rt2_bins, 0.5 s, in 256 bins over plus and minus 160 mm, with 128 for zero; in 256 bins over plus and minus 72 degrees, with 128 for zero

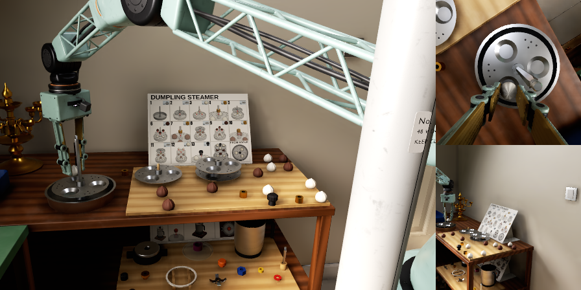R 856 674 100, 0 0 -100, -76 65 0, 36. Camera -272 401 546, 93 -16 -32, -16 -99 3

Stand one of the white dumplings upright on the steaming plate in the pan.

0 128 128 110 128 128 128 211
